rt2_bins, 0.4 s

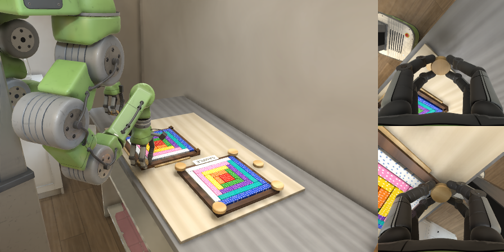R 311 -111 43, -1 1 -100, -92 -38 1, 21, tips 20 -18 145, 18 19 146, -18 19 146, -18 -19 145. L 488 260 85, 0 0 -100, 92 39 0, 19, tips 19 17 145, 18 -18 146, -18 -18 145, -18 17 145. Base. Camera -284 -739 594, 74 53 -42, 60 -80 5

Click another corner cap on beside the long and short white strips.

0 128 128 134 128 128 128 193 128 122 128 128 134 128 128 134 128 128 122 128 91 64 128 128 128 128 246 128 127 128 128 131 127 128 131 127 128 125 127 128 128 128
